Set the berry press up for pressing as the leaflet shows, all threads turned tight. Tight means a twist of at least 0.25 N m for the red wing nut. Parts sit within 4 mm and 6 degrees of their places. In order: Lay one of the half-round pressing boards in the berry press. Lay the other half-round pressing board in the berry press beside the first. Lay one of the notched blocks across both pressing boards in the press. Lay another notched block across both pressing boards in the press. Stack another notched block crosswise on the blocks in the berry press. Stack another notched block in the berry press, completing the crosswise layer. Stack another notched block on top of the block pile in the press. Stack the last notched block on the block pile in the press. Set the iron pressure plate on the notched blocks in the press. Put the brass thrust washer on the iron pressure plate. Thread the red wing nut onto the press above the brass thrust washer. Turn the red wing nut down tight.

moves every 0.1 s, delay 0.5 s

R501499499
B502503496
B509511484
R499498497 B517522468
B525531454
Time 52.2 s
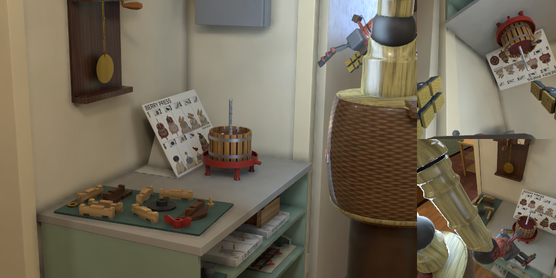C513 R610571818449566555420486442132e635434732

B532539443
B538545434
B541547430
B540547430
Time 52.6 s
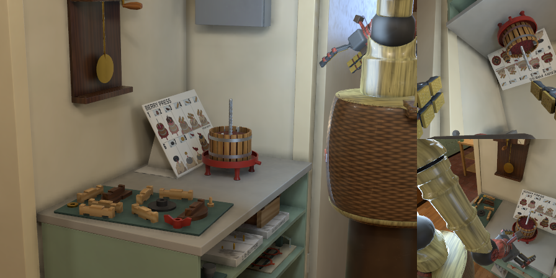C513 R612572816451566557417486446132e632434727

B538545433
B533540441
B527532453
B519523467
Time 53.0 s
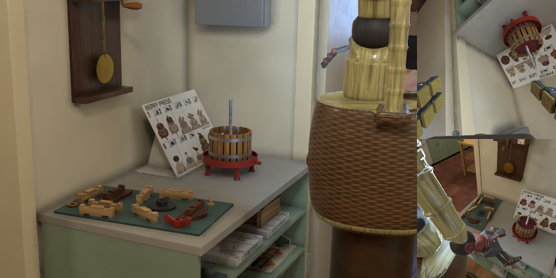C513 R613571801463566566409486462132e617434712

B510512482
hold
hold
hold
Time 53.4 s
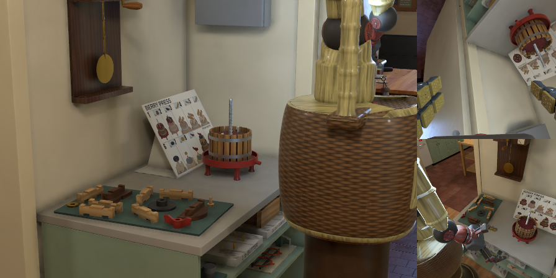C513 R612571789475566571403487479132e601434701

hold
hold
hold
hold
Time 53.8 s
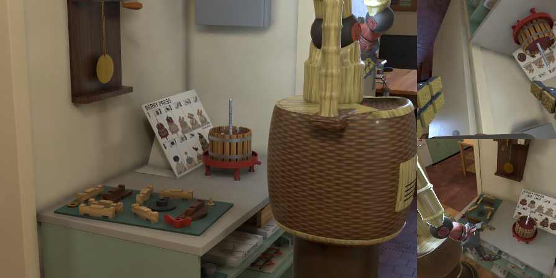C513 R613572788477566572403486482132e599434700

hold
R499499500500499500460
R487499501499495500460
R472499502498490501460
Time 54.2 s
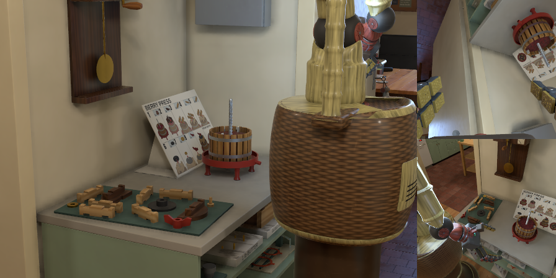C513 R612571788477566572403486482132e598434699

R456499502497484501500
R444499501496480501500
R438500496495477501460
R436501491495475501460
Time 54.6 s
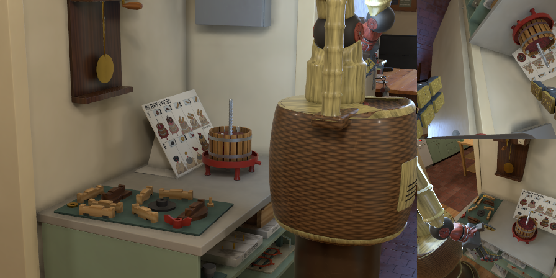C513 R610571788475566571403486479132e598434700

R437501486494474501460
R438501481494473500460
R440502474493472498460
R442502469493472497460
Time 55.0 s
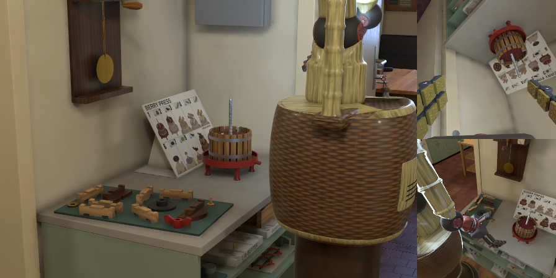C513 R588572788458570557412484455117e596432704

R445502464493471495460
R448503460493469494500
R453504456494468492500
R458504454495468490500
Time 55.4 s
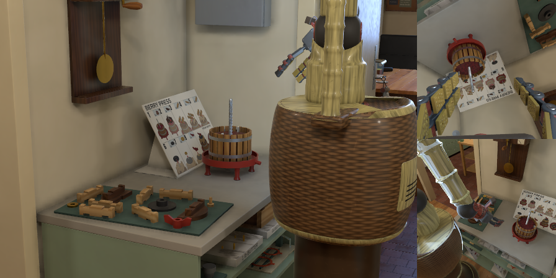C513 R561574781442576530435480427080e591430709

R464503454496467488500
R469503456498467487500
R474503460500468487500
R477502463502468486500
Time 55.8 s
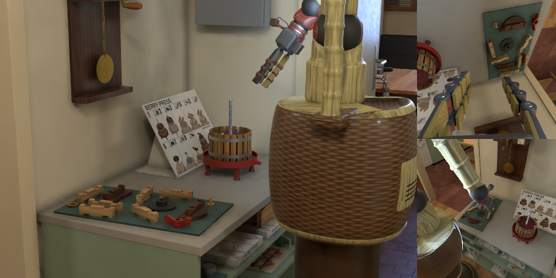C513 R539576764446584496470476408044e583429713

R479500467505468486500
R479498471508469487500
R477497475510470488500
R475495478512470489500
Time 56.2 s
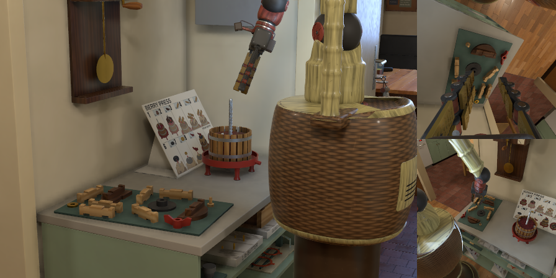C513 R525578746472592474511476404040e572428712

R470493481514470492500
R466491481516471494500
R464489480516474496500
R464488481514477499500
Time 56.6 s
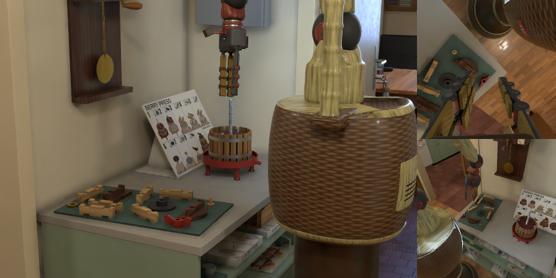C513 R515579734504598479549480415040e561428707

R468489483511481501500
R474491485509484501500
R480492488507488502500
R487494491505493502500
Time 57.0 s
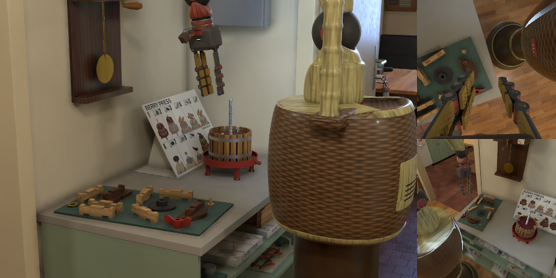C513 R501575725518598508579490440040e553428696

R494496495502497501500
hold
hold
hold
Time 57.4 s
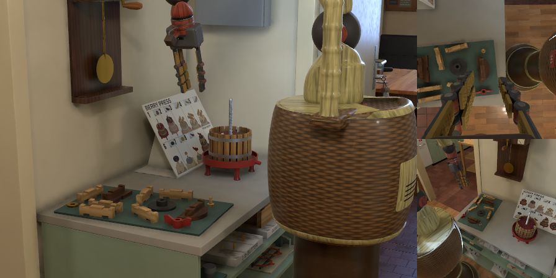C513 R488572718513595527592499460040e550428690

hold
hold
R503498500
R503497501
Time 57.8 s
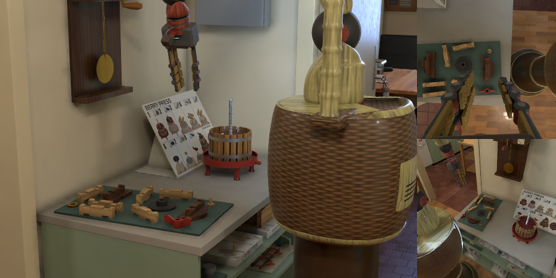C513 R486571716512595529593500463040e549429688

R503497501
hold
hold
hold
R502500500
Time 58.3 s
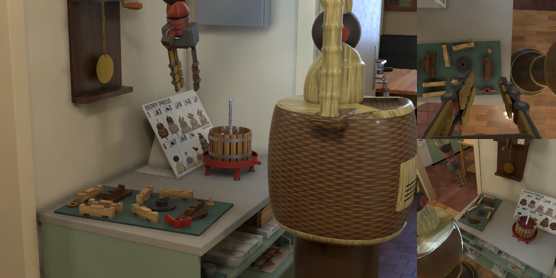C513 R486571716512595529593500463040e550428688

R502503500e496505500
R502507500e497510500
R502511500e497514500
R501514501e497517500
R501517501e497520500
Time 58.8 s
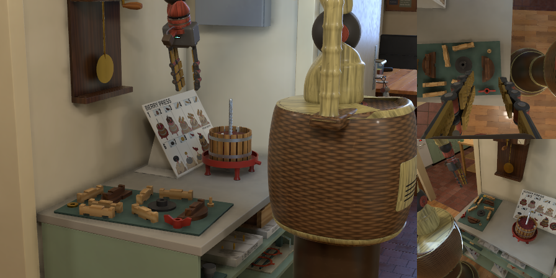C513 R486571717512595529593500463040e550428688

R502520500e496522500
R502523500e494522501
R502522500e494522501
R502521501e495522501
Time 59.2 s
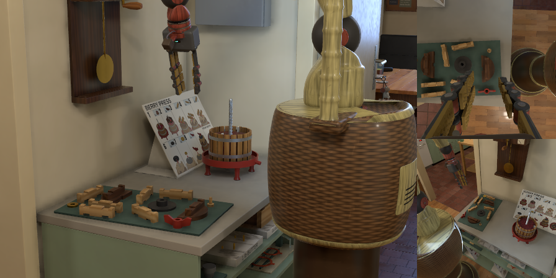C513 R487575716512595529593500463040e550433688

R501519501e497521500
R502518500e497521500
R501517500e498520500
R501518500e497521500
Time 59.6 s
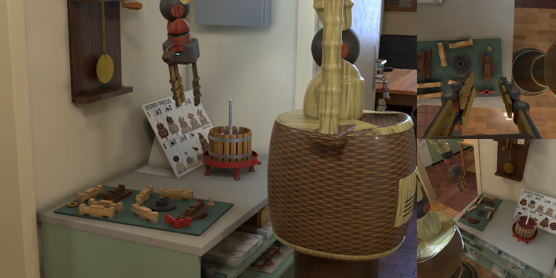C513 R487585716512595529593500463040e549443689

R501519501e496521501
R502517501e498520500
R502518500e498520500
R502518500e497521500
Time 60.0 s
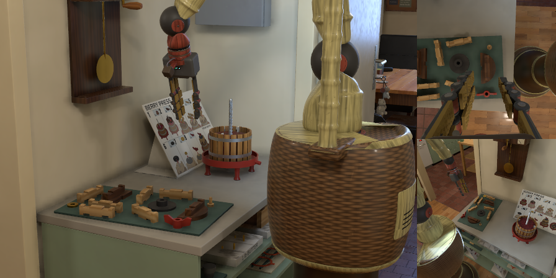C513 R487594716512595529593500463040e549451689

R502518500e496521500
R501518500e497520500
R501518500e497521500
R501518501e497521500
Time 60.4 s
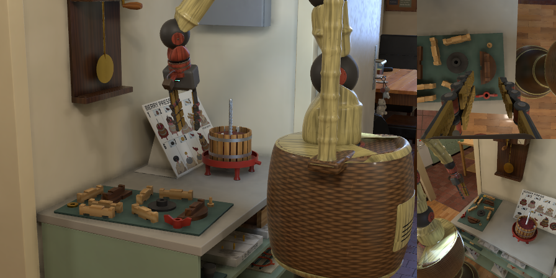C513 R486602717512595529593500463040e549460689

R501518501e497520500
R502516500e498519500
R502516500e498519500
R501517500e497520500
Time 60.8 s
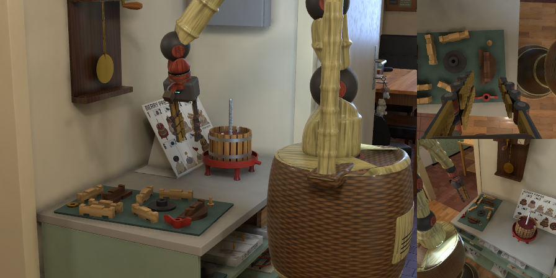C513 R487611716512595529593500463040e549468689

R501519501e496521501
R501518501e497520500
R502517500e498520500
R502516500e498520500
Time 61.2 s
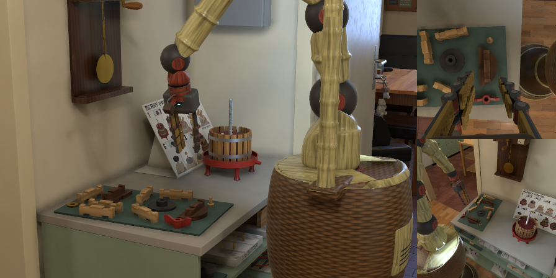C513 R487619716512595529593500463040e549476689

R502518500e497520500
R501518500e497520500
R501518500e497520500
R501518501e497520500
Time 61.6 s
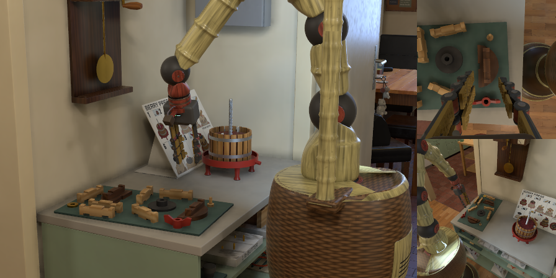C513 R486627717512595529593500463040e549485689

R501518501e497520500
R501517500e498520500
R501517500e498520500
R501518500e498520500
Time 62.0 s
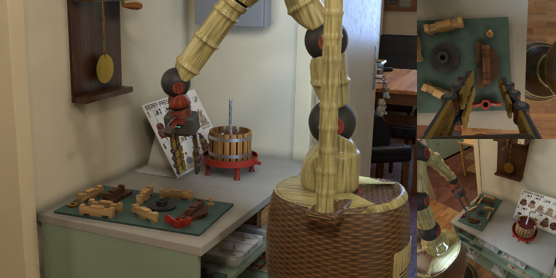C513 R487636716512595529593500463040e549493689

R502518500e498520500
R502517500e498520500
R501516501e498519500
R501514501e499518500
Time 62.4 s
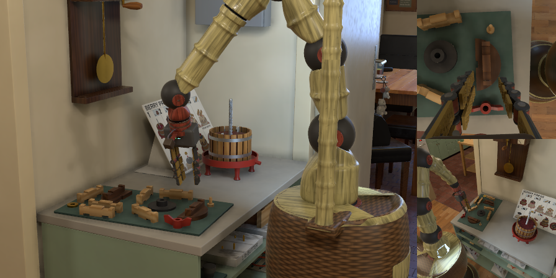C513 R486644717512595529593500463040e549501689

R501511500e501517500
R501507500e500512500
R501504500e498507500
hold
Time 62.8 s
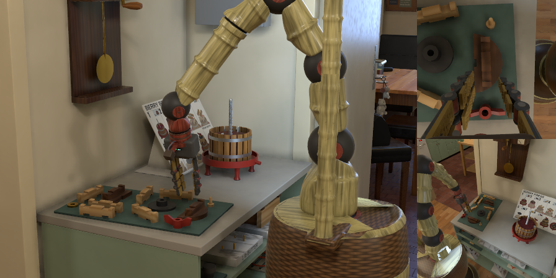C513 R487652716512595529593500463040e549510689

hold
hold
R503505503
R505511507
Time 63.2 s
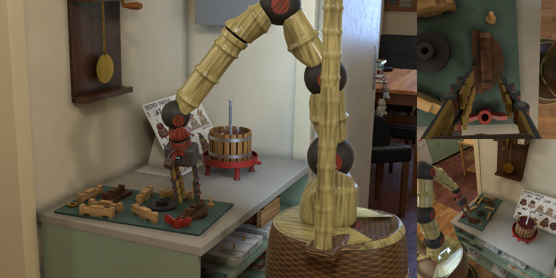C513 R487657717512595529593500463040e550515688

R505515508
R504516507500500501460
R503513504
R503509503
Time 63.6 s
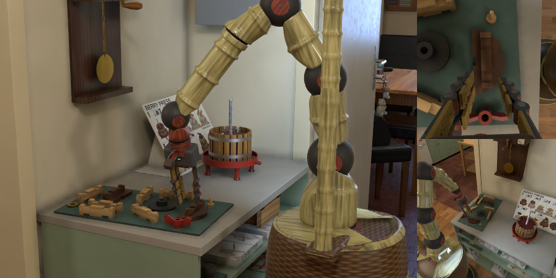C513 R486657717512595529593500463040e549515689

hold
hold
R501499500
hold
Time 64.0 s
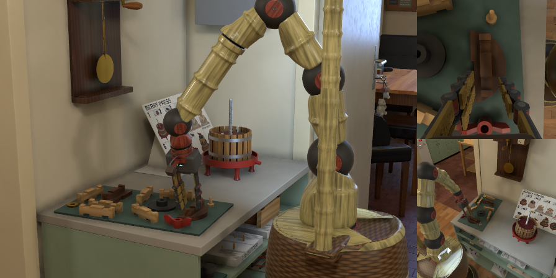C513 R488664720512595529593500463040e545517690

hold
hold
R501492500
R501484503
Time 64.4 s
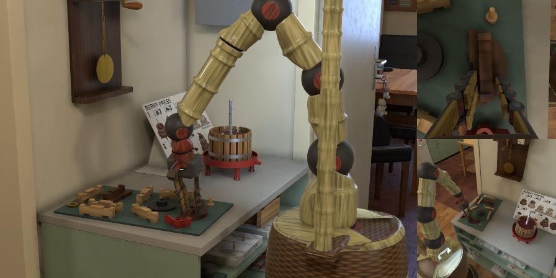C513 R488666720511595529593500463023e545518691

R502474515
R504468529500501500500
R509465541
R513464547501501499500
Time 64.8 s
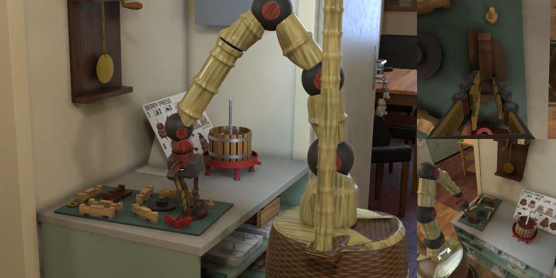C513 R488666720511595529593500463020e545517690

R518465548501502499500
R520466549
R523469550502502499500
R525471550
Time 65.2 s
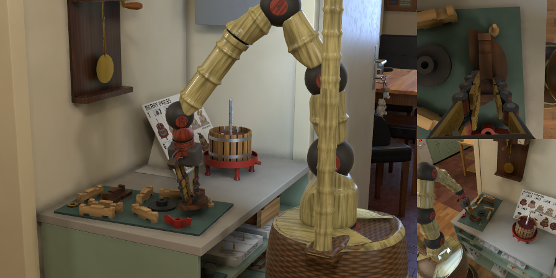C513 R489655728511595528593500462020e554513693

R526473550501502500500
R525474552501502500500
R525476553501502499500
R524478554
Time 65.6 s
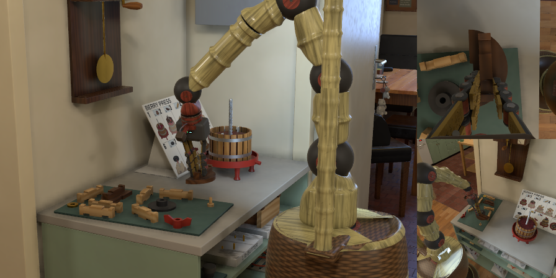C513 R496641749512595528592500460020e564510696

R522480555501502499500
R520482556
R519485557502502499500
R517487558
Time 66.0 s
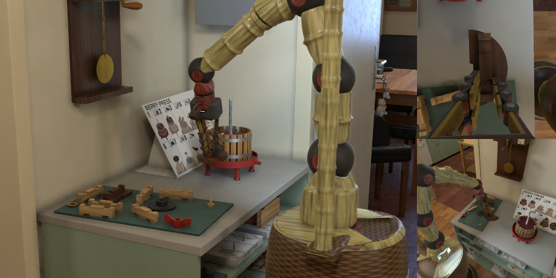C513 R506630771512595527591501458020e569509699

R516490558502502500500
R515492557
R514495552501501499500
R512497546
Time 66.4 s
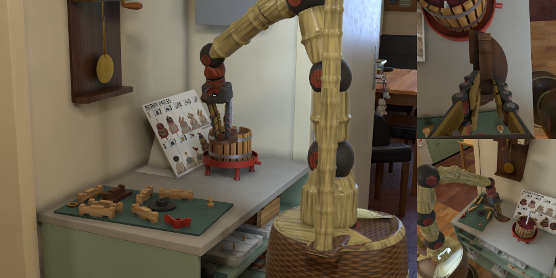C513 R515622795513596526589500455020e568511707

R510502536
R508505528502501500500
R504508519
R501507511
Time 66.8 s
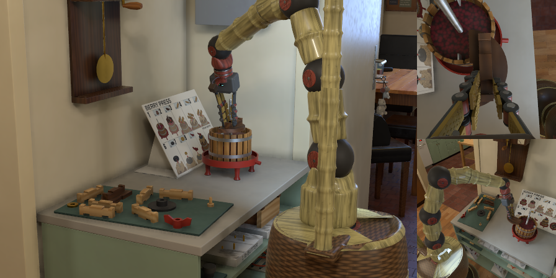C513 R522619820514595526588500453020e564515721

R499505504
hold
hold
hold
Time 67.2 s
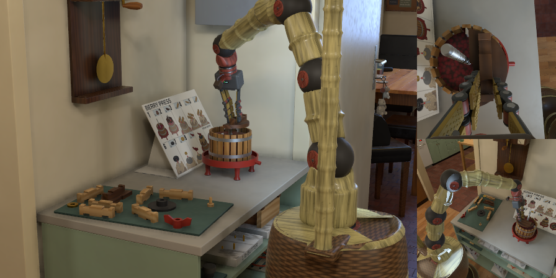C513 R526620835515595527588500452020e562519730

hold
hold
hold
R499497498
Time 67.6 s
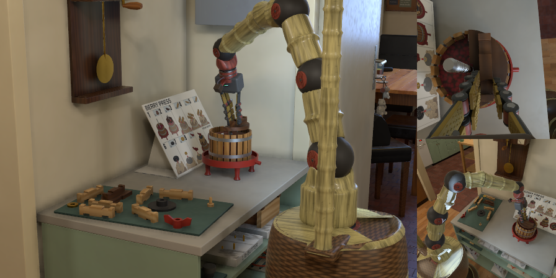C513 R525623838515595527588500452020e562520732

hold
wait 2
R500502498
R499505498500501499500
R499506499
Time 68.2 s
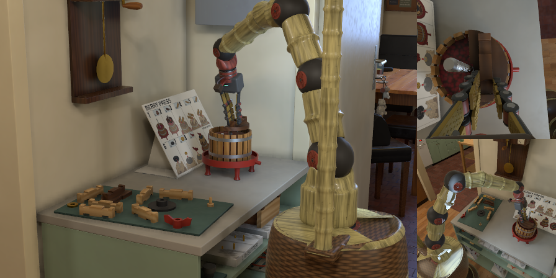C513 R525623838515595527588500452020e561520732

R500506499
R501507499
R501509498
R501513498
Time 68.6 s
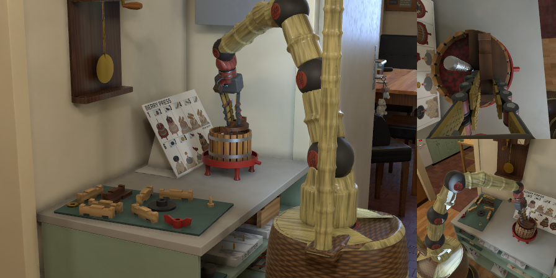C513 R525624837515595527587500451020e561520732

R501515498
R500517498
R500519499
hold
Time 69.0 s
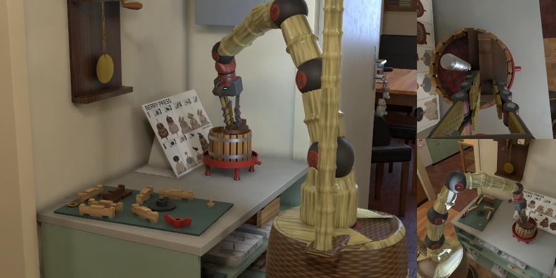C513 R525626838515595528587501451020e560521733

hold
R500511499499499498500
R500503499499499499500
R500497498
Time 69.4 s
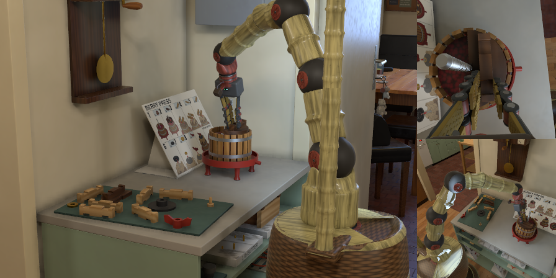C513 R525626837514595529587502451020e560521733

R500492498500500500500
R502492497
hold
R502496497
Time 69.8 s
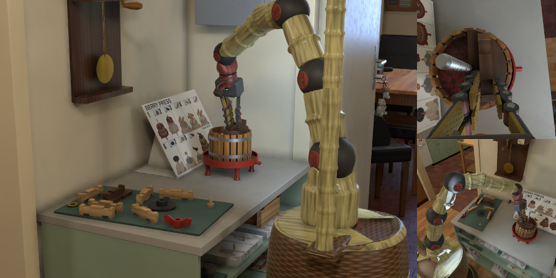C513 R525626838514595529587502451020e561521733

hold
R500498499
R500497499499501496500
R500495499497502493500
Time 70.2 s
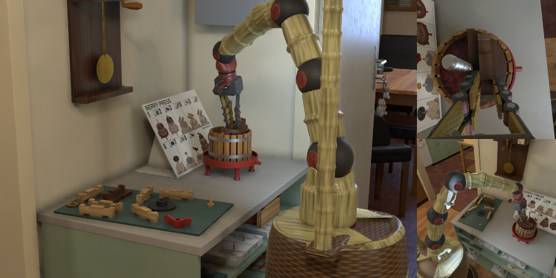C513 R525625837514595529587502451020e562520731

hold
hold
R501497499
R501496499500500500500
